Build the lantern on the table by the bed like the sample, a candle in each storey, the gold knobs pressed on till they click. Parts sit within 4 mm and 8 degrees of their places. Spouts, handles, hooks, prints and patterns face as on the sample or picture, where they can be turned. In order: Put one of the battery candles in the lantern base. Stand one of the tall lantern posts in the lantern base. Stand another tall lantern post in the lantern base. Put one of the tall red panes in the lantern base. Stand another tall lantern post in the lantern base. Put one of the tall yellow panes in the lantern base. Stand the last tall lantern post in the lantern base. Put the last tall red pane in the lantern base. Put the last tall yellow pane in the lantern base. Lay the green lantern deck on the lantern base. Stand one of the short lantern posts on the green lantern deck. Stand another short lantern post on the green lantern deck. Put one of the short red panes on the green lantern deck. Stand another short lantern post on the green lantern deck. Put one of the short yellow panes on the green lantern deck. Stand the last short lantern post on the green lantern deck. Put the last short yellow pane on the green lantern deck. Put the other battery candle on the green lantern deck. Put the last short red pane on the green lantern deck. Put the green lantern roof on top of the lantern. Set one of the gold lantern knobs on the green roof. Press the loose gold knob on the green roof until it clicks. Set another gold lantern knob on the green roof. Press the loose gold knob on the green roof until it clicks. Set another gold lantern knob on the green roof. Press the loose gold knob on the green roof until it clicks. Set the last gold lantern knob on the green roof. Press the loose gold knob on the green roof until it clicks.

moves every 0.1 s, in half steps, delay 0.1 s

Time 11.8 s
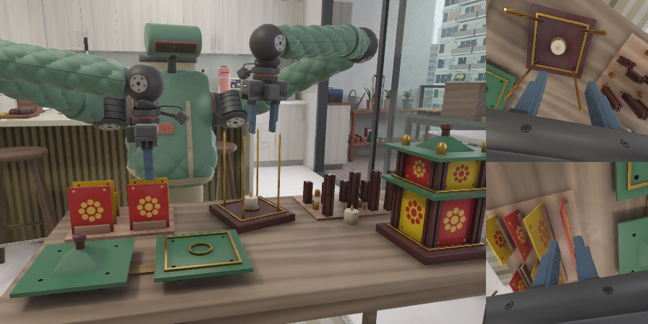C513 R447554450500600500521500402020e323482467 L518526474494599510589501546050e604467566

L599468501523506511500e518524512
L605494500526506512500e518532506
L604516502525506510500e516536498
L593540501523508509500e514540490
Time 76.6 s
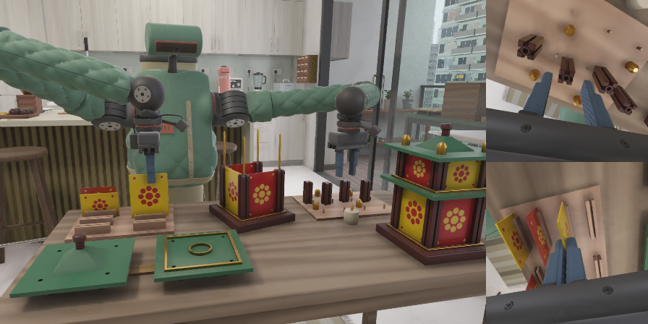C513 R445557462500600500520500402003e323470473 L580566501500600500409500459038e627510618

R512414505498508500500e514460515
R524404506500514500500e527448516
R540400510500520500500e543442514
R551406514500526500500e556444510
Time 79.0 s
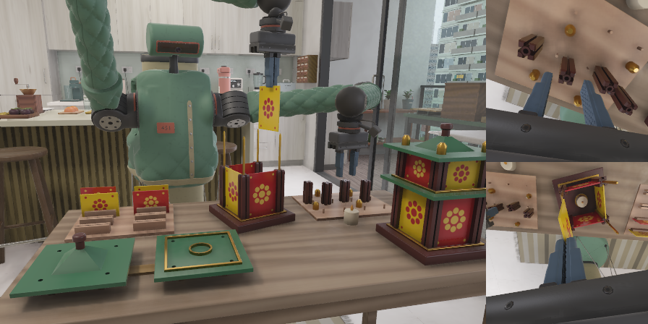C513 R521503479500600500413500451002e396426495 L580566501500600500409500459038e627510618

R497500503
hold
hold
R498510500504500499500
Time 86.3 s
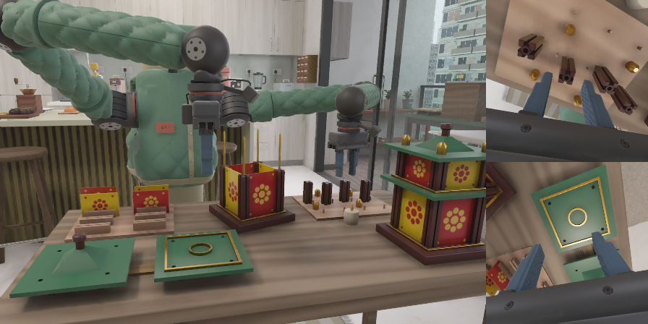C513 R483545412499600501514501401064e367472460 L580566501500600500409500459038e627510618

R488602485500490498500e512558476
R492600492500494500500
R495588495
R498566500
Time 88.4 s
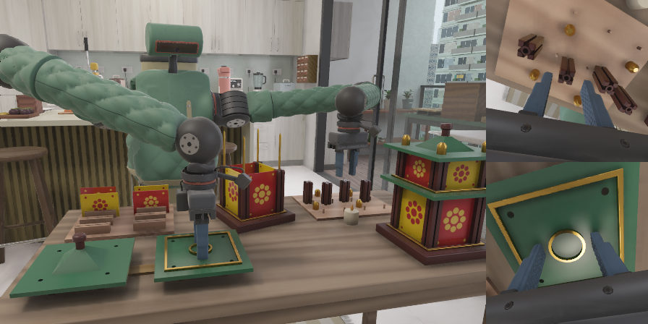C513 R481580409500600500520500402046e368488455 L580566501500600500409500459038e627510618

R496500501500500500490
R499500502500500500490
R499500502500500500490
hold
R498494500e515498500
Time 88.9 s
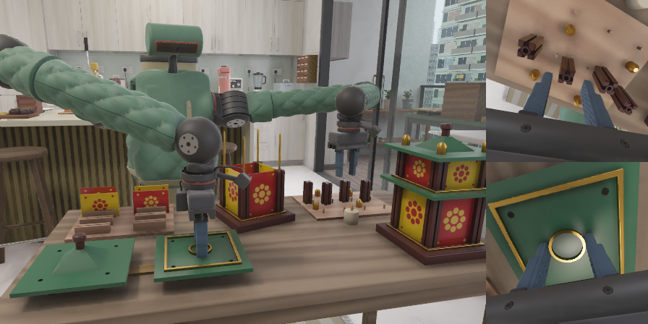C513 R481580409500600500520500402046e368488455 L580566501500600500409500459038e627510618

R498480500
R499462502
R499436502
R499416502
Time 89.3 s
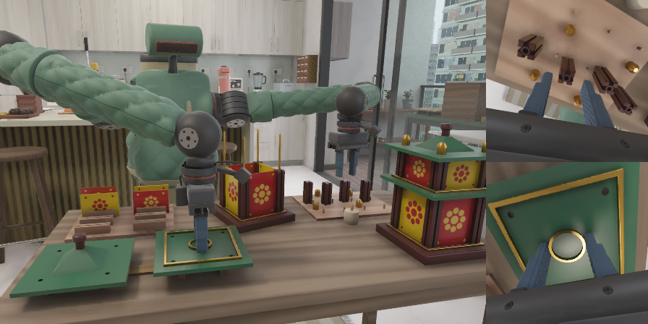C513 R481575409500600500520500402046e367484456 L580566501500600500409500459038e627510618

R500398506500498500500e508456515
R501392512
R505392519500498500500
R509398527500496500500
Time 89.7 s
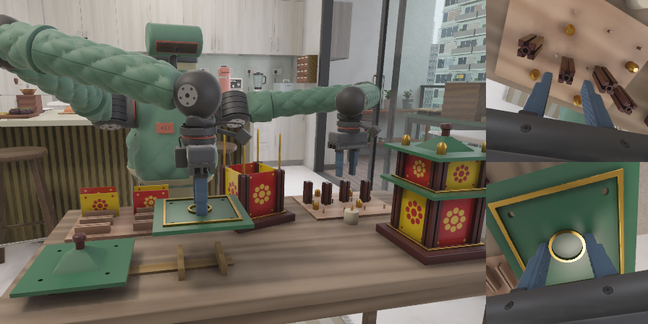C513 R482553411500600500521500402046e366474460 L580566501500600500409500459038e627510618

R514402538500494500500e517458518
R517406549500494500500e520454520
R522414561500492500500e521458519
R527424572500492500500
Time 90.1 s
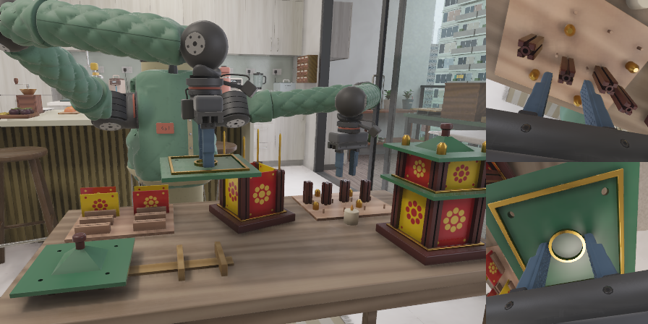C513 R485533419500600500525500403046e367463465 L580566501500600500409500459038e627510618

R531440581500490500500
R535446588500488500500
R536460594500488500500
R535470596500488500500e535474514
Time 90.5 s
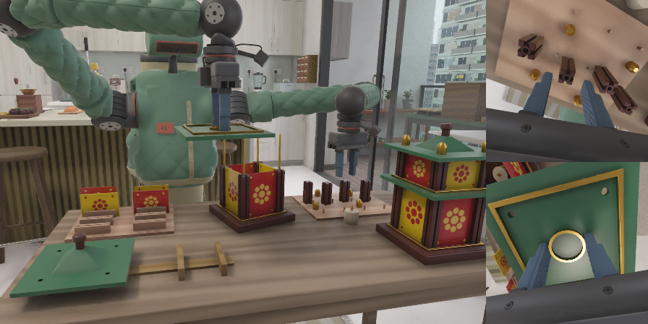C513 R493520436500600499532500405046e370456468 L580566501500600500409500459038e627510618

R535478598500488500500e538476513
R538482600502486500500e542480512
R538494600502486500500e546486509
R538504600500488500500e548488508
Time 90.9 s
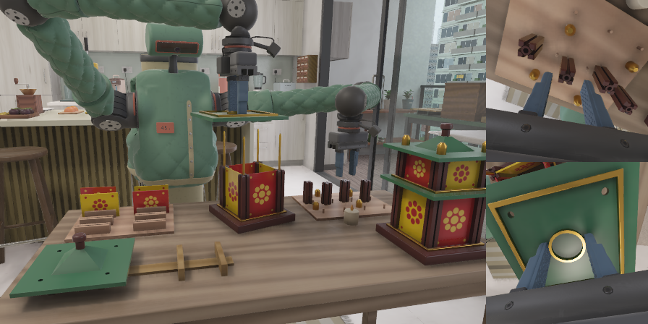C513 R501516457500600500541500409046e376450472 L580566501500600500409500459038e627510618

R532522585500490500500e546498503
R523538566500490500500e540510496
R512540540e529516493
R504534517e521514493
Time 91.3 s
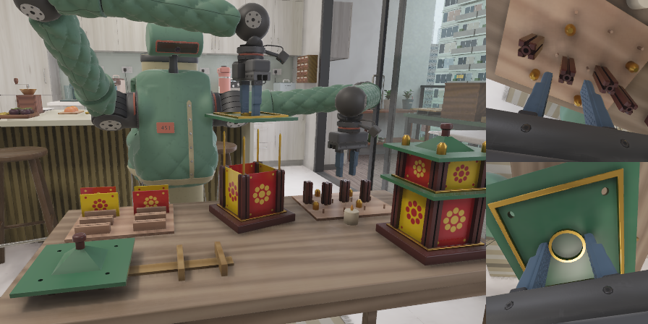C513 R508521473499600499548500412046e382450472 L580566501500600500409500459038e627510618

R499516504
hold
hold
hold
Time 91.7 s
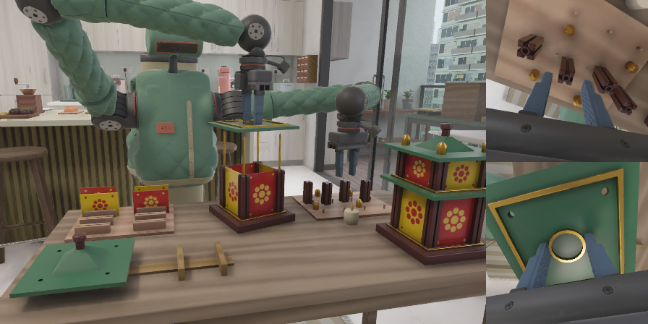C513 R508524474500600500548500412046e383451472 L580566501500600500409500459038e627510618

R496512501502500500500 L499514502
R496524501 L498528500
R498530500 L498538500
R498528500500500498500 L498536500
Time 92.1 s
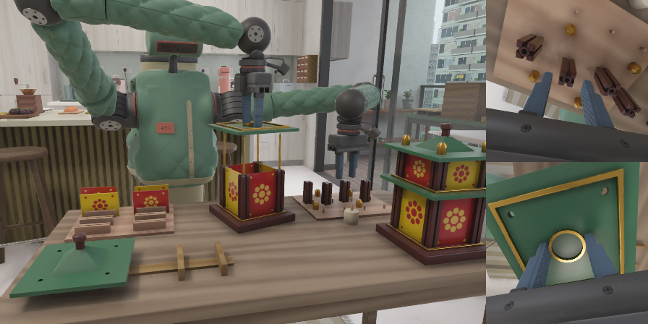C513 R508527474500600501548501412046e383453471 L580570501500600500409500459038e627511618

R499536502 L499528502
R497548503 L499518502500500500500
R497562503e521526486 L499508502
R496574501e523530484
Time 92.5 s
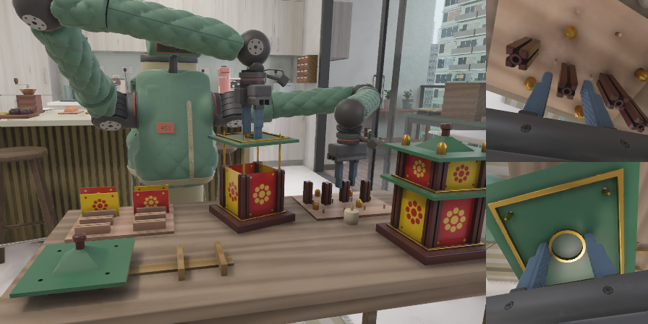C513 R508536474500600500548500412046e384457468 L580575501500600500409500459038e627512618

R498568500e521530484
R499556502e519528487 L496500501
R497538503
R497522503
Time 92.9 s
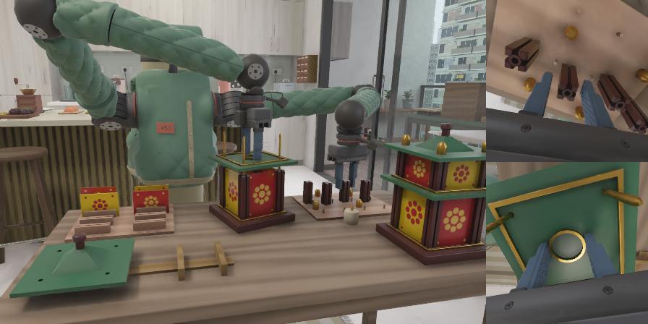C513 R508549474500600500548500412046e386461466 L580575501500600500409500459038e627512618

R498508500
hold
R498500500
hold
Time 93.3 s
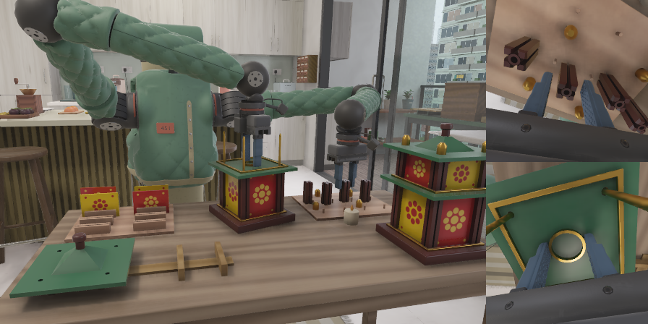C513 R508551474500600500548500412046e386462466 L580575501500600500409500459038e627512618

R498500500500500500518 L498500500500500500461
hold
hold
hold
R497498503
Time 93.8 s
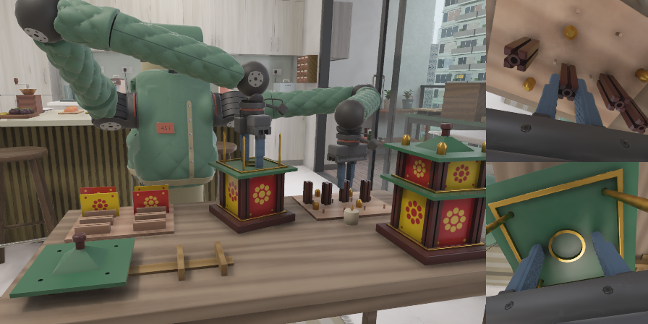C513 R508551474500600500548500412064e386462466 L580575501500600500409500459020e627512617

R497480503 L499498502
R496456501 L499494502
R488426501 L499480502
R474410505500502500500e476464519 L496462501
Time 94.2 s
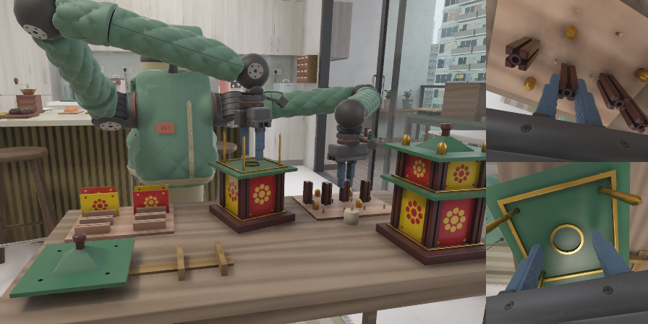C513 R507543474500600500548500412064e384459467 L580573501500600500409500459020e627512618

R452408506500504500500e454458522 L491436498
R428422508500506500500e437466518 L486414495
R404446506500508500500e415478516 L474400486
R392474507500510500500e408490513 L462400479
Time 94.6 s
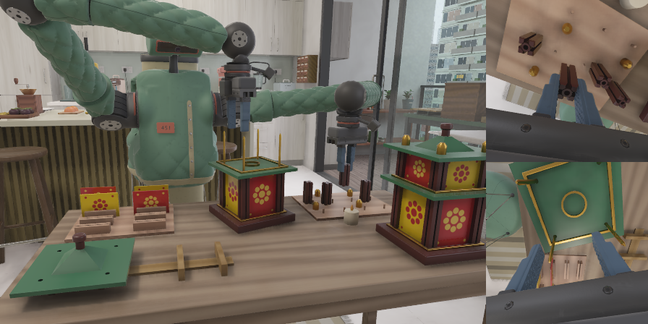C513 R494526475501600500544500410064e368450472 L577557499500600500409500459020e627507615

R388500508500510500500e405502510 L447406470502498500500e487440441
R387514508500510500500e404508510 L437410464e485432432
R389526510500510502500e408514511 L430420460500498500500e479434425
R389534510500510502500e406520512 L423426458500496500500e475436420
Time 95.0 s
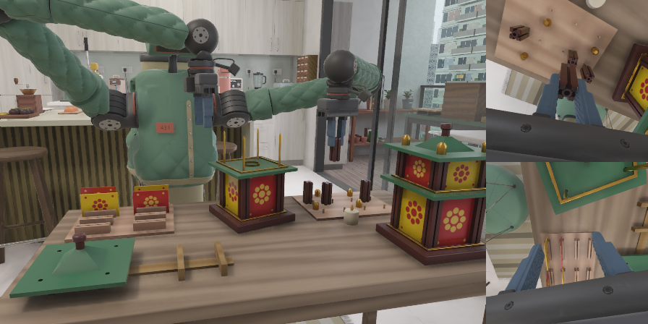C513 R470528477501600500538500407064e346451475 L565538492500600500409500458020e624494603

R391536509500510502500e405526514 L416434455e470436415
R390536507500510500500e406528518 L413440452500498500500e466436414
R391536509500510500500e404532520 L413446450498498500500e459440413
R389538510500510500500e401536525 L409448449498496500500e456440410
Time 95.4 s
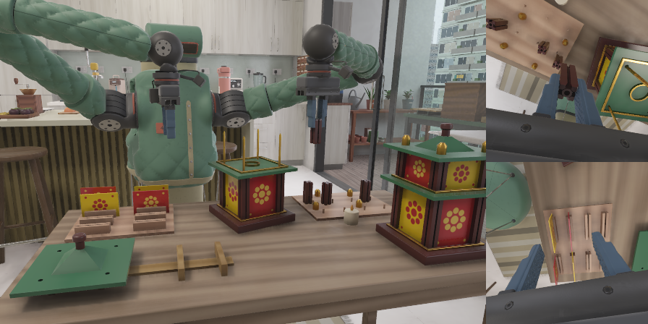C513 R448535479501600500531500405064e323457480 L547524482500600500410500456020e617481586

R393540509500510500500e404540529 L409452451e452442411
R395542508500510502500e405544533 L409454451500498500500e446444411
R395544510500510502500e406552534 L409456449500498500500e442448412
R397548510500510500500e405558539 L406458448500496500500e438450411
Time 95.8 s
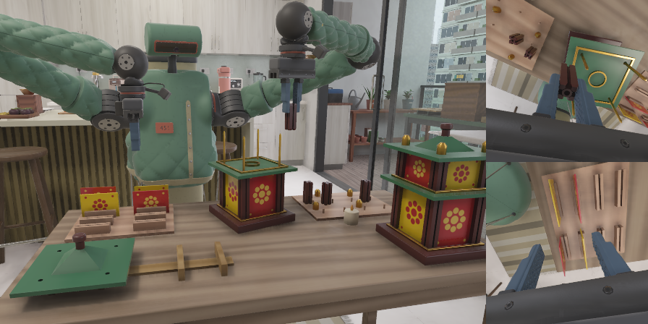C513 R425544480500600500523500403064e301466488 L528515471500600501411500454020e606469570

R401556509500510500500e409560540 L406464446e434454412
R405566508500508500500e415566540 L404474446500496500500e430460411
R423572507500506502500 L413496450e436474419
R441572505500506502500 L425518457498498500500e447488429
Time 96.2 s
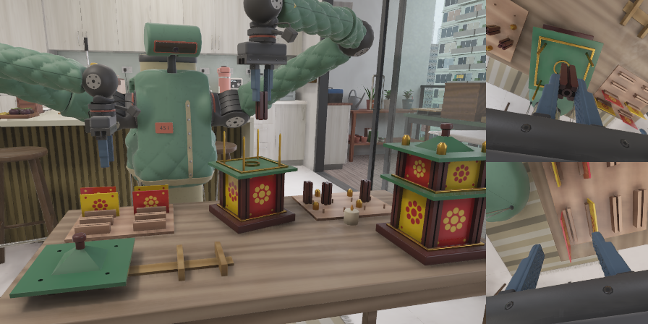C513 R406557482501600500518500402064e283480497 L508509459501600501412501452020e593460553

R470558504 L459532475e471504452
R491540504 L486532493e489510474
R501520504 L500520502e497508486
L501508504
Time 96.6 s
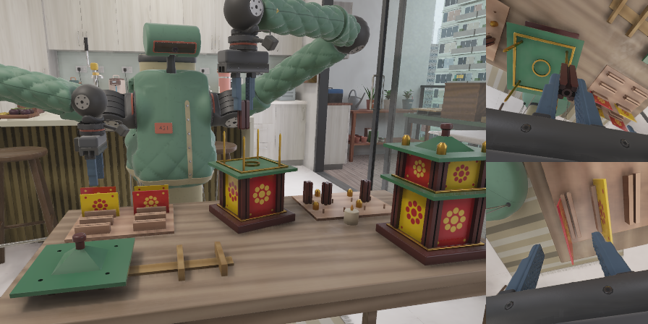C513 R402566482500600500516500401064e280485497 L503515456500600500412500452020e590461548

R499500502
hold
hold
hold
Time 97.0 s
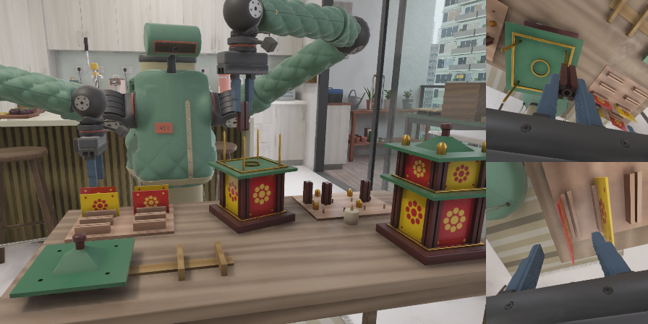C513 R401566482500600500516500401064e279485498 L502515456500600500412500452020e589461547

R505500503 L507502504
R507500502 L508502506
R507500502 L505502505
hold
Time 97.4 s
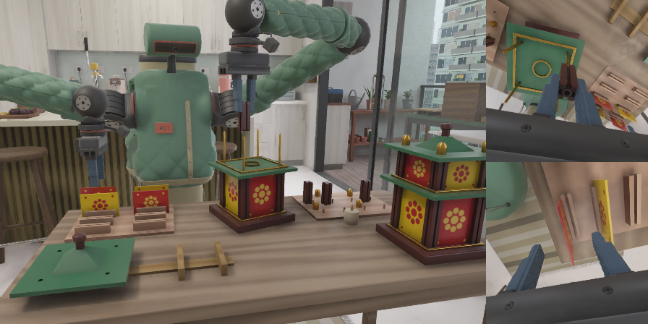C513 R402566482500600500516500401064e280485497 L503515456500600500412500452020e590461548

hold
hold
R500500502500500500460 L502514501500500502500
R501500504500500500460 L502528501
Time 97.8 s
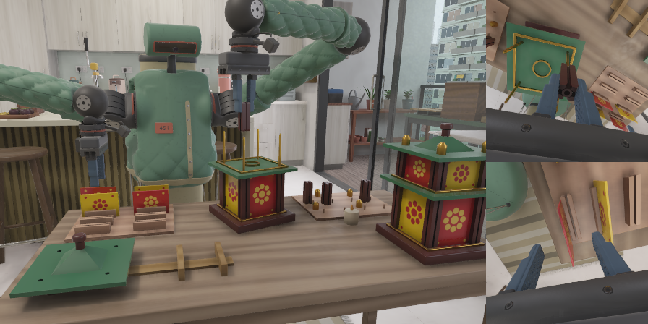C513 R402566482500600500516500401064e280485497 L503516456500600500412500452020e590462548

R500502502498500500460 L502536501500500502500
R502502501498500500466 L502536501e499512488
L503552503e500516485
L501572504e501524481
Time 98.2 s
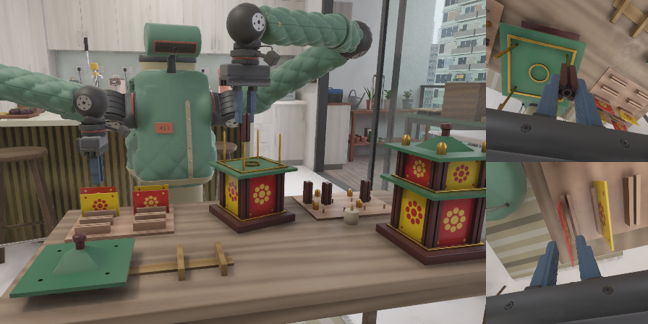C513 R402566482500600500516500401024e280485497 L503524456499600501412500452020e592465546

L503580503e503532479
L503572503e501530481
L503550503e500522484
L501532504e498514486
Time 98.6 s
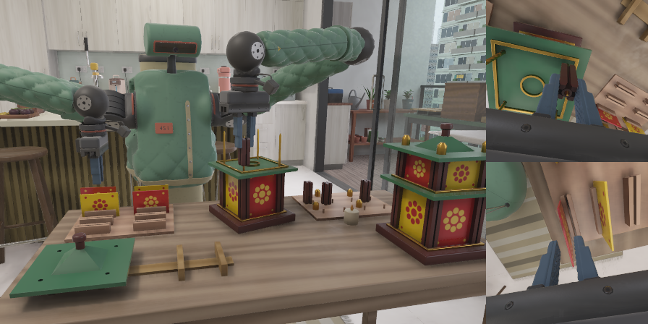C513 R402566482500600500516500401020e280485497 L503539456499600501412500452020e593470544

L501514504
hold
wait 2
R500500502 L503502503500500500518
hold
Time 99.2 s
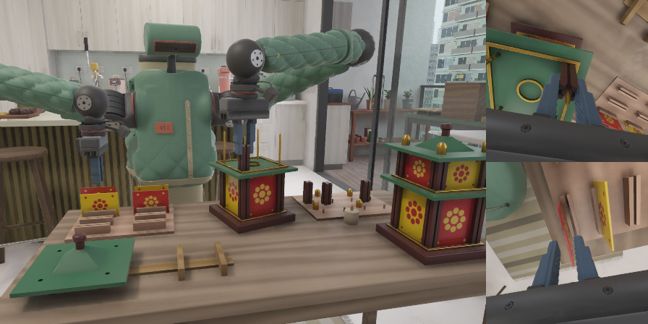C513 R402566482500600500516500401020e280485497 L503540456499600500412500452020e593471544

hold
L500500502
L500496502
L500480502
